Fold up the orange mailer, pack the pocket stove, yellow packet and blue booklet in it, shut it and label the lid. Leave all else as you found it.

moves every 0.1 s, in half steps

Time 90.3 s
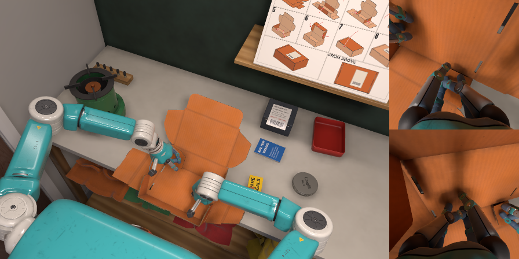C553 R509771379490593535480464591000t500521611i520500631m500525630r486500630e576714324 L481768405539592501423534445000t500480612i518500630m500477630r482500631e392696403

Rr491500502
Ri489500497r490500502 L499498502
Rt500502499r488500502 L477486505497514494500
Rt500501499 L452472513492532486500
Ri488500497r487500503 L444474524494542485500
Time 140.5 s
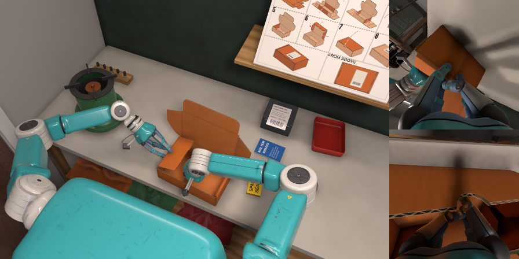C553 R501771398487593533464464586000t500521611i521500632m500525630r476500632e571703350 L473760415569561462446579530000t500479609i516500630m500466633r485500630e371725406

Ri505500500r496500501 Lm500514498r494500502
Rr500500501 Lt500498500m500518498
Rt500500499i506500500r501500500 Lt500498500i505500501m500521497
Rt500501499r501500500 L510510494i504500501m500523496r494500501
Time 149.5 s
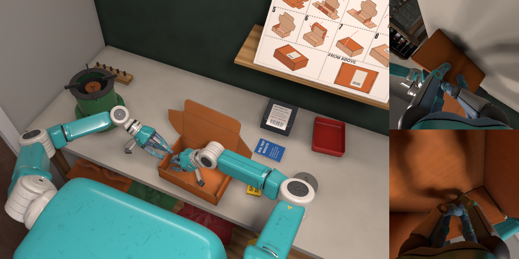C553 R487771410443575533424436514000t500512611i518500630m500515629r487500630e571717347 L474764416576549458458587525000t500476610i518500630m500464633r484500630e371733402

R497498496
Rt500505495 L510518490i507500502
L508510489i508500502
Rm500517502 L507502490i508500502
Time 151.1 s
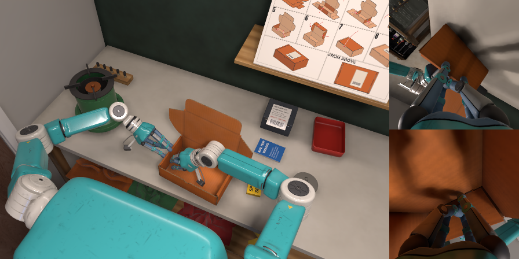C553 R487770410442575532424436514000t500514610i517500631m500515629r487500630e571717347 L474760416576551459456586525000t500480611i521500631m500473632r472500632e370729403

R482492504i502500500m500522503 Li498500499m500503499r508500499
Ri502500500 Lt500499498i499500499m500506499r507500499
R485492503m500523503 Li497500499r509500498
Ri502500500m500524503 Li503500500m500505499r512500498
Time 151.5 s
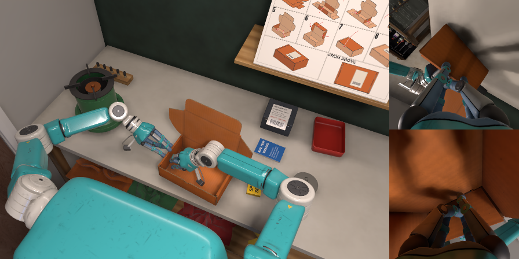C553 R486770410442575532424436514000t500514609i516500631m500515629r486500630e571717347 L474759416576551459456586525000t500480611i519500631m500475632r472500632e370729403

Rt500503497m500523504 Li498500499r511500498
Rt500502497i503500501m500526504 Li504500500r516500496
Rm500525503 L511504488i498500499m500504499r517500496
Rm500521503 L511512488t500499499i504500499r518500495
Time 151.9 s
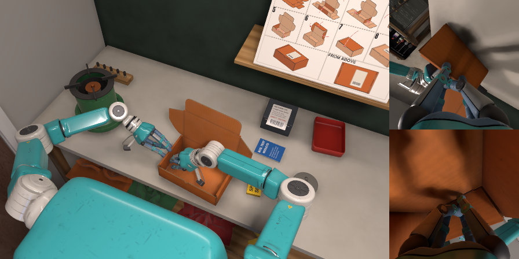C553 R486770410442575532424436514000t500513610i517500631m500515630r486500630e571717347 L474760416575551458456586525000t500481611i518500631m500476631r481500631e370729403

Ri504500501m500520503 L513520489m500504499r512500496
Rt500505496 L512522491m500505499r505500498
Ri502500500m500519502 L512524491i504500499m500508498r496500502
Rt500505496m500521502 L509526491t500498499i504500500m500512498r492500503
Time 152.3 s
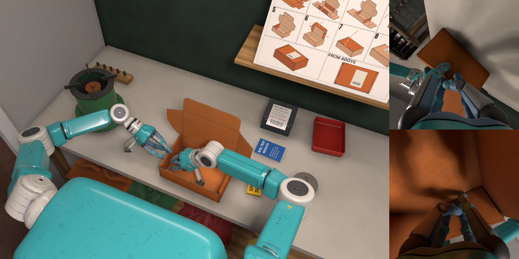C553 R486771410443575532424437514000t500511611i520500631m500514630r486500630e571717347 L474763415575550457457587525000t500480610i519500629m500470632r492500627e371732403

Rm500522502 L509522491t500498499m500515498
Ri502500500m500524502 Lt500498499i503500502m500518497
Rm500525502 Lt500498499m500521497r489500504
Rt500505496i503500501 Li502500502m500524496r487500504
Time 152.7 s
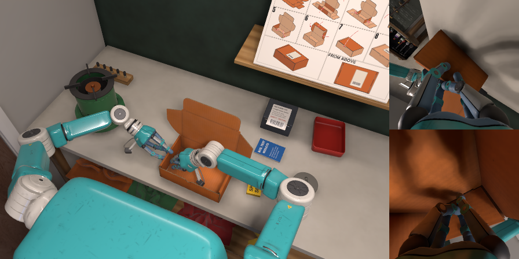C553 R487771410443576532424437514000t500511612i515500630m500514630r486500630e571717347 L474764415576549457457587524000t500478609i519500629m500466632r493500627e371732402

Rt500506495m500526502 Lt500498500m500526495r487500504
Rt500507495 Lm500527495r486500504
Ri504500501m500527502 Li507500502m500529495r485500504
Ri502500500 L510516490i506500502m500531494r484500504
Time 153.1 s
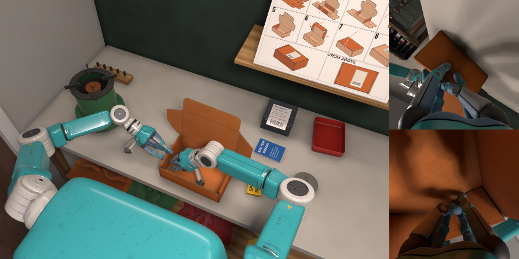C553 R487771410443576532424437514000t500510613i519500631m500515630r486500630e571717347 L474764415576550457457587524000t500476610i518500630m500466633r492500628e371732402

Rt500506495i502500500m500528502 L510520490m500535492r482500504
L510520490t500499500i502500501m500538491r482500504
Ri502500500m500529502 Li503500501m500535492r481500504
Rt500506496 Lm500541489r479500505
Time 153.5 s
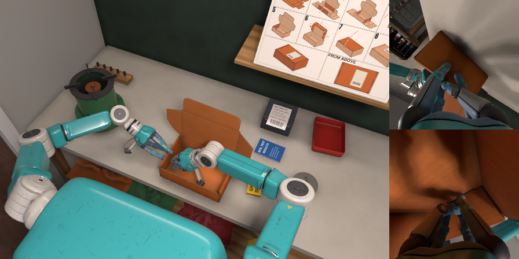C553 R487771410443576532424437514000t500511613i516500630m500515630r486500630e571717347 L474764415576549457457587524000t500477611i518500630m500465633r490500628e371733402

Ri503500501m500529502 Lt500498499i502500501m500538490r477500505
Rm500528502 Lt500499499m500545486r476500505
Rm500529502 Lt500501500m500547485
Ri504500501 Lt500501500i504500501m500549484r470500504
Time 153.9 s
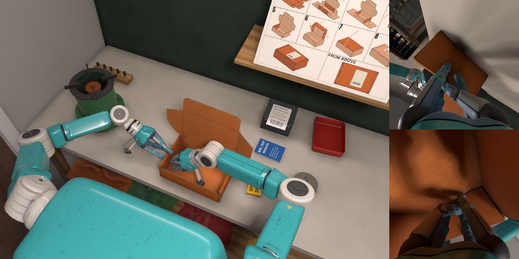C553 R487771410443576532424437514000t500512613i518500631m500515630r486500630e571717347 L474764416576549457457587524000t500476610i517500631m500465633r491500628e371733402

Ri502500500m500529502 L512522491t500499499i502500500m500550482r469500504
L512526491t500499499m500552481r468500504
Ri501500500m500530502 L512528491m500553479r465500504
Ri502500500 Li503499501m500554479r464500504
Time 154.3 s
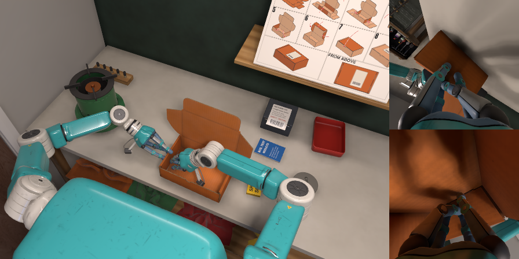C553 R487771410443576532424437514000t500512613i516500631m500515630r486500630e571717347 L474764416576549458458587524000t500476610i518500630m500465633r491500629e371733402

Rm500531502 Lt500501501m500555478r463500504
Rm500532502 Lm500555477
Ri503500501m500533502 Li502499500r466500504
Rt500504497 Lt500499500i500499500r465500504
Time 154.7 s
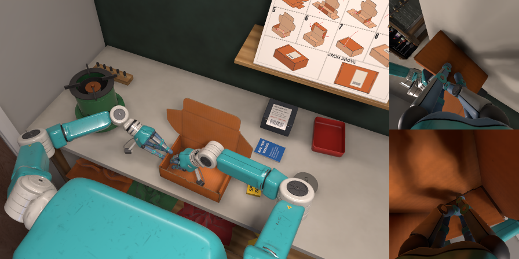C553 R487771410443576532424437514000t500513612i515500630m500515630r486500630e571717347 L474764415576549458458587524000t500477611i517500631m500465633r490500628e371733402

Ri504500501 Lt500498498i501499500r464500504
R485490503t500504497i504500501 Lt500498499i504499500r462500504
R488492500m500533502 Lt500498498i503499500r461500503
R491496500m500533502 Li505499500r460500503
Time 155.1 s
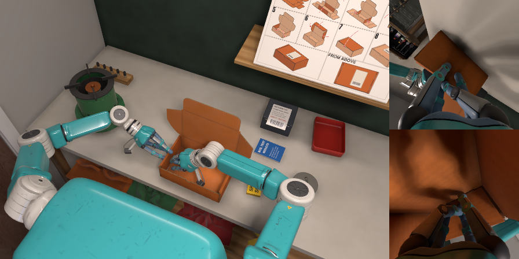C553 R487771410443576533424437514000t500514612i519500631m500517630r485500630e571717347 L474764415576549458458587524000t500476610i518500630m500465633r490500628e371733402

R492496498m500533502 L512526491t500500499i504499501r459500503
R492498498i499500500 L512520491t500499499i502499500r457500503
R491496500501498503500t500503498m500532501 L512512491i503499501r456500502
R491496500 L512504491i502499501r455500502
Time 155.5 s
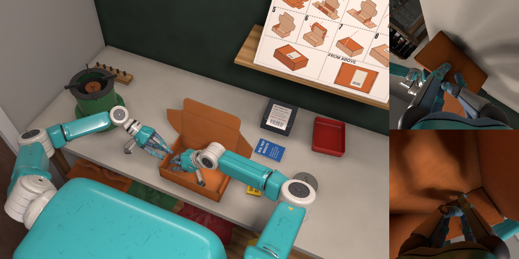C553 R487771410442575533424436514000t500514612i518500631m500519631r485500630e572717346 L474764415576549458457587524000t500476610i517500630m500466633r489500628e371733402

L511496492t500499499r455500502
Ri500500499 L511490492r456500501
Ri501500499m500531501 L511486492i504499501m500553477r458500500
Ri500500499 L510484494t500499499r463500498
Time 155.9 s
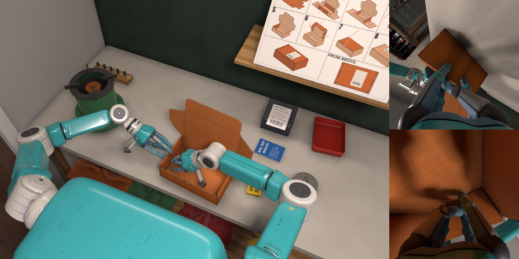C553 R488771410442575533425436514000t500515612i518500631m500519631r485500630e572717346 L474762415576551458456586524000t500478611i517500630m500473632r466500632e370731403

Ri500500499r499500500 L510484494t500499499i505500501m500547478
R485494503i501500500m500530501 L510488494t500499498m500541479r505500501
R482492504i502500500m500529501r499500500 Lt500498498m500518493r523500503
R479490505i503500501r499500500 Lt500497496m500505499r528500503
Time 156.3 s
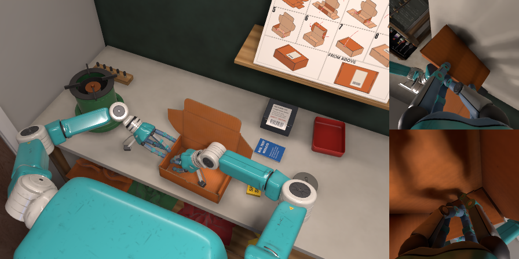C553 R488771410442575533425436513000t500515611i518500630m500520631r488500630e572717346 L474760416575551458456586525000t500482615i519500631m500480630r446500631e371730403

R478490506i500500501m500528501r499500500 L510496490t500497496m500501500r526500502
R478490506 Lt500498496i501500500m500500501r524500500
R478490506m500528501r492500502 Lt500497496i499500500m500499500r520500499
Rm500531502 Lt500498497r521500499
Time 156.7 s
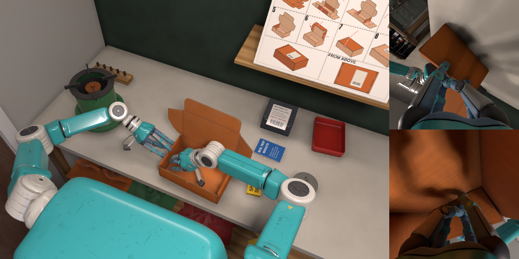C553 R486770410442575532424436513000t500515612i519500631m500517629r490500629e571717347 L474760416576551459455586524000t500481612i521500631m500473632r461500633e370730403

Rm500533502 Lr523500498
Ri499500500m500535502r495500501 Li498500500r522500497
Rm500532502r500500499 Lt500497497r523500496
Rt500503498m500530502r500500499 Li497500499r524500495
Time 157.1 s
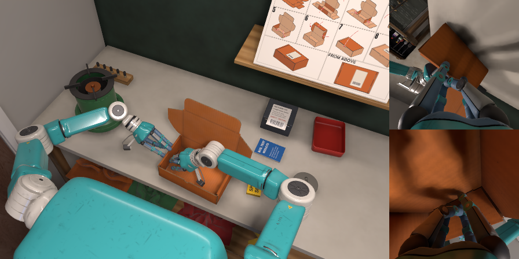C553 R486770410442575532424436513000t500514612i518500631m500517630r486500630e571717347 L474759416576551459455586524000t500483613i521500632m500473632r472500632e370730403

Rr500500499 Lt500498497i496500499m500502499r523500495
Rr494500501 Lt500498498i496500499m500502499r518500495
R482492504 L515504490i501500500m500501499
L515512490t500498498i501500500m500501499r499500500
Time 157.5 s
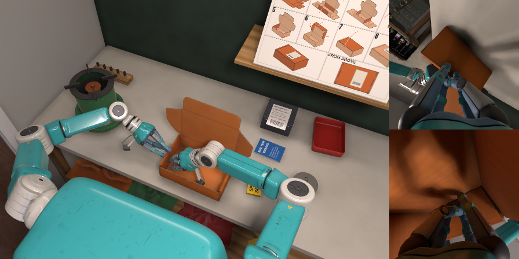C553 R487770410443575533424436514000t500514613i518500631m500517630r489500629e571717347 L474760415575551457456586525000t500483613i517500631m500474632r495500627e370730403

L515518490m500501498r494500501
Rt500502498 L515520490r489500503
L514522492i501500500r488500503e505510498
Rt500503497e491494509 L512526491t500498499m500506498r490500503
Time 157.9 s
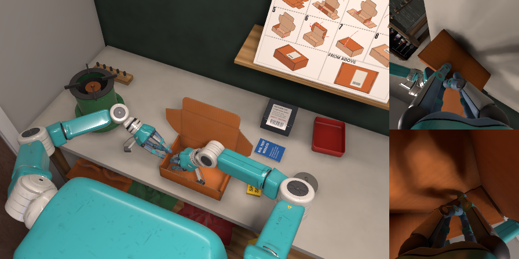C553 R487771410443576532424437514000t500513613i518500631m500516630r488500630e571717347 L474763415575550457457587525000t500482611i517500630m500469631r493500627e371732403

L512522491t500498499i502500500m500511498r489500503
Rt500502498 Lt500497499i501500500m500515498
Rt500503497 Lm500519498r488500504
Lt500498499i499500500m500522498r486500504
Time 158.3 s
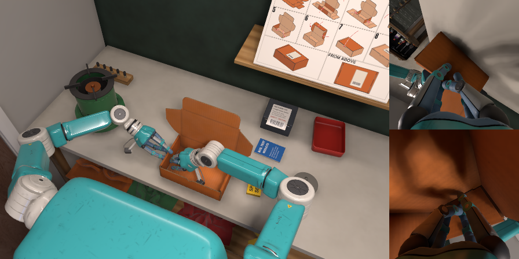C553 R487771410443575532424437514000t500513613i518500631m500516630r488500630e571716347 L474764416576550457457587525001t500479610i517500630m500464632r492500627e371732402

Rm500530502 Lt500498499m500525497r484500505
Rt500504497 Lt500498499r483500505
Rt500503497m500531502 Li500500501m500526496r482500505
L512512491t500498499i501500500m500528495
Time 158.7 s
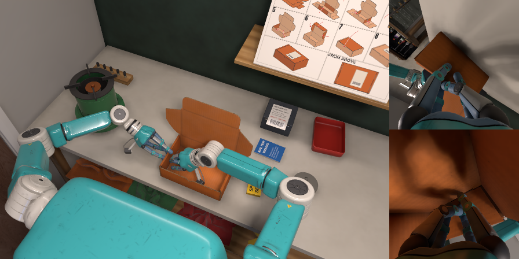C553 R486770410443575532424437513000t500514613i518500631m500516629r488500630e571716347 L474764416576550458457587525000t500477609i516500630m500464633r492500627e371732402

L512516491t500498499i503500501m500530495r478500505
Li500499500m500533494r477500505
Rt500503497m500530503 L511516488t500499500i504499501m500534493r475500506
Li505499501m500538492r475500506
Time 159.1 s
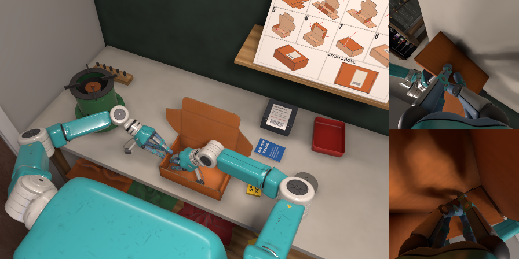C553 R486770410443575532424437513000t500514612i518500631m500516629r488500630e570716347 L474764416576549458457587525000t500476610i515500630m500464633r492500627e371732402

Rm500529503 Li505499500m500539491r473500506
Rm500527503 Li505499500m500542490r473500505
Li506499500m500543489r470500505
Rt500504496m500527503 Li503499500m500546487r467500505
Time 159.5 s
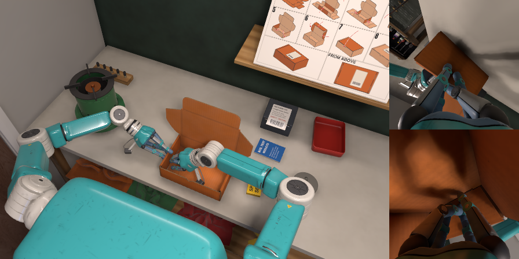C553 R486770410443575532424436514000t500513613i518500631m500515630r488500630e571716347 L474764416576549458457587524000t500476610i516500630m500464633r494500628e371732402

Rm500527503 L512520491i501500500m500547486r464500505
Rm500526503 L512524491m500549485
Li501500500m500549484r462500505
Li501500500m500550483r461500505
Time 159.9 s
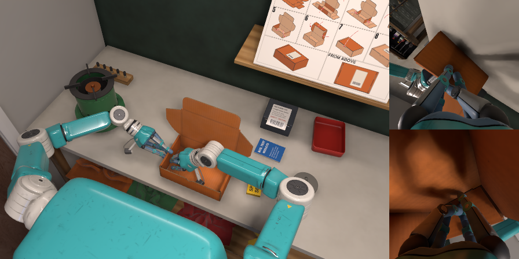C553 R486770410443575533424437514000t500513612i518500631m500515630r488500630e571716347 L474764416577549458458587524000t500476610i512500630m500464633r494500627e371733402

Li501500500r460500505
Rm500525503 L510524490i507500501m500550482r459500505
Lm500551482r458500504
Lr455500504
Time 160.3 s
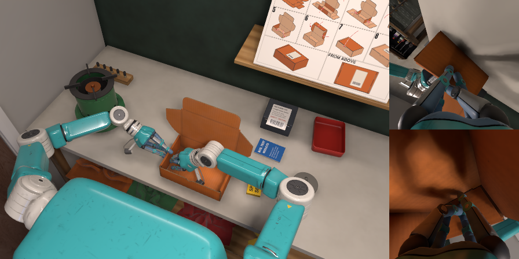C553 R486770410443575533424437514000t500513613i518500631m500515630r488500630e571716347 L474764416577549458458587524000t500476610i511500629m500465633r493500627e371733402

Lr454500504
L512522491r453500503
R486492501 L510518490r452500503
R487492502 L509512491r447500502
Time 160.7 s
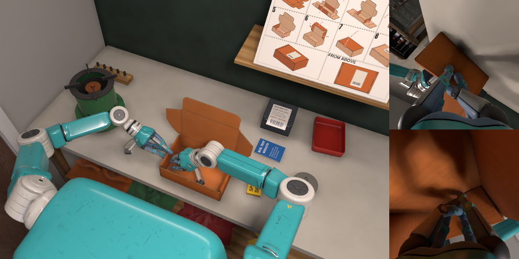C553 R486770410443575533424436514000t500513612i518500631m500516630r487500630e571716347 L474764415576549458457587524000t500476610i511500629m500465633r490500627e371733402

R488494500 L508508493i507500501r448500502
R488494500m500526502 L509504496i508500501
R488494500 L508502493i509500501r468500498
Li509500501r505500501
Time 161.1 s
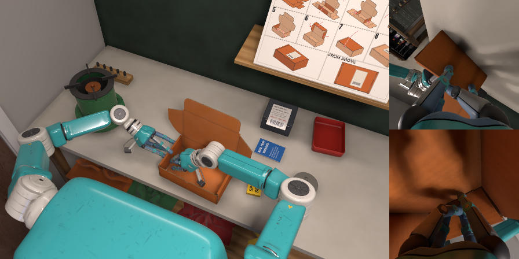C553 R487771410443575533424436514000t500513613i518500631m500517631r487500630e571716347 L474764416575550458456587525000t500476610i512500629m500467633r443500630e371732402

Rm500524502 L507504492i510500501r526500502
Rm500522502 Li510500501r531500502
Rm500523502 Li510500501r531500501
Rm500526502 Li511500500r529500500
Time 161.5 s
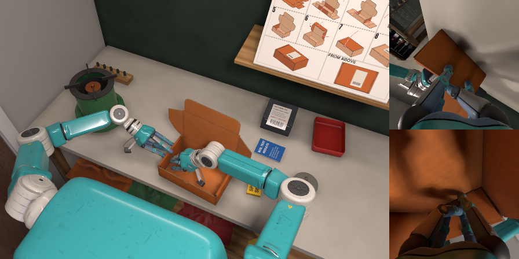C553 R487771410442575533424436513000t500513612i518500631m500517631r487500630e571716347 L474764416576550459456586525000t500476610i513500630m500467633r458500632e371732402

Rm500525502 Lr527500498
R489494503501498503500 L509506491497500501500i511500500r524500497
R491492509501494503500m500525502 L511506497497496501500i508500499r521500497
R491492516501492503500m500525502 L510506499498492499500i510500501r517500496
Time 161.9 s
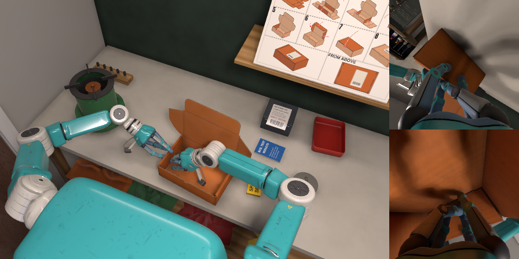C553 R487771411441575531424436511000t500513612i518500631m500518630r487500630e571717347 L474763416576551460455586524000t500476610i517500627m500467633r480500631e371732402

R492492519502490501500 L510506503498492499500i508500501r516500495
R492492519502490501500 L510506503497492501500i508500503
R492492519499492502500m500525502 L511506504497490501500t500499499m500548481r508500497
R492492519501492503500 L510506503498490499500i508500504r504500498
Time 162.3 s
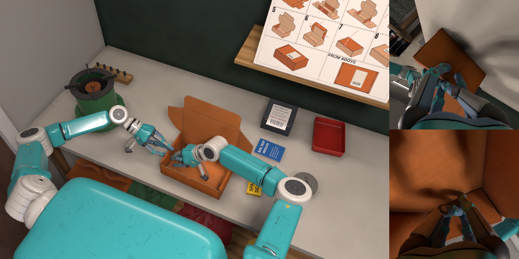C553 R488771414440575527423436507000t500514612i518500631m500518630r487500630e569717348 L475763419579551465454586522000t500476610i517500627m500468633r491500628e370731402

R490492518501490503500 L511506501498490499500i508500504m500547482
R490492515501492503500 L511506501497492501500m500547481
R488492509 Lt500500499i508500504
Rm500526502 L509508496498496499500m500547480r498500501
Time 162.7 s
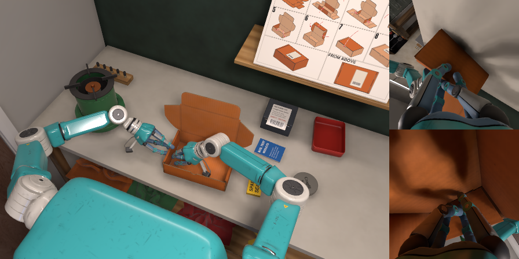C553 R489771416439575525423436503000t500514612i518500631m500518630r487500630e567718349 L475763420580551468453586520000t500477610i516500629m500469632r494500627e369731402

L508508493r497500502
Rt500504497 Lr495500502
Li507500502r492500503
R488490500 L507508492r489500503
R493490501t500503497 L506508494i507500502r488500504
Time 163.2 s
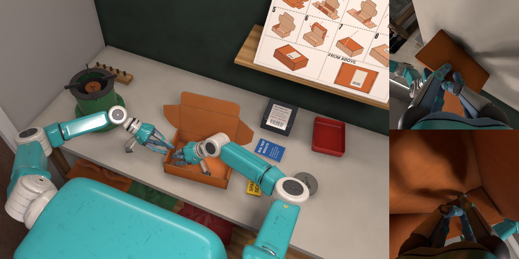C553 R489771416439575525423436503000t500514612i518500631m500518631r487500630e568718349 L475763420580550468454586520000t500477610i516500630m500469632r494500627e369731402

R494488499 Lr487500504
R496486500 L503506495i508500502r486500504
R498488499 L502506496i509500502m500547480r484500505
R499488497m500522501 L502506496i510500503r483500505
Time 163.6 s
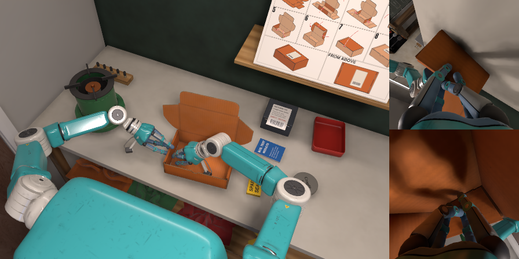C553 R490770416439575525423436503000t500515611i518500631m500522631r487500630e568718348 L475763420580550468454586519000t500477610i515500630m500469632r493500627e369731402

R499488497t500502498m500520501 L501506498i511500503
R499490497t500503499m500517501 L499506497i513500502r478500505
R498492499t500503500m500511501 Li515500502r476500505
Rt500504500m500507500 Li513500502r475500506
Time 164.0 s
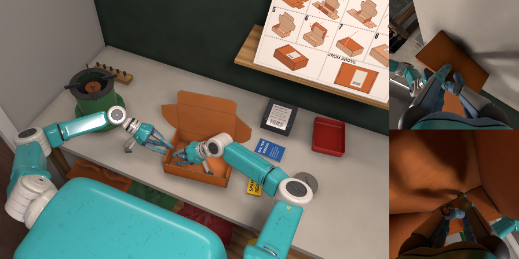C553 R491770415438575525423436503000t500518609i518500631m500529632r487500630e569718347 L474763420580550468454587519000t500477610i515500630m500470632r493500627e368731402

Rt500504500m500506500 Lr476500506
Rt500503499m500504500 Li512500502r474500506
Rm500501500 Li510500502r475500505
Rm500500501 Li509500502r472500505
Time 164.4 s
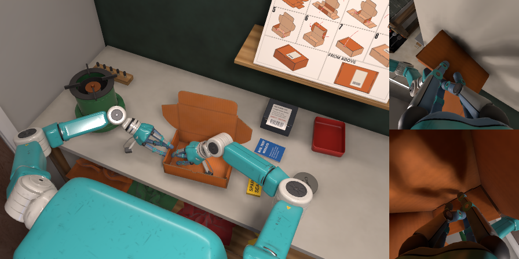C553 R491769415438574525424436503000t500521609i518500631m500528632r487500630e569718347 L474763420581550468454587519000t500477610i523500631m500470632r492500628e368731401

R490494501m500499500 L504504497t500499499m500547480r471500505
R480496503t500501500m500498500 L506502497i505500501r470500505
R480496503500502500500m500499500 L508500498500504500500r468500505
R484498500500508500500m500501500 L510500499498508499500i501500500r467500505
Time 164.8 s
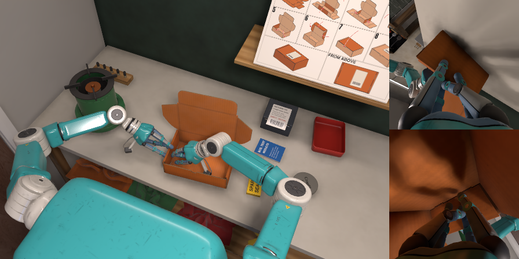C553 R489769416438574526424435503000t500520612i518500631m500522631r487500630e569718348 L474763420580551468453586519000t500477610i525500632m500470632r491500627e369731402

R487500500500510500500t500501498m500501501e497490505 L510500499499510497500i499500500r465500505
R488500498498510499500m500501501e497488505 L510502499501510498500i499500500r465500505
R486500497498510499500t500501498m500501499e498490504 L508504498501510498500i498500500r466500504
R486500497499510502500m500503499 L508504498501512498500i498500500
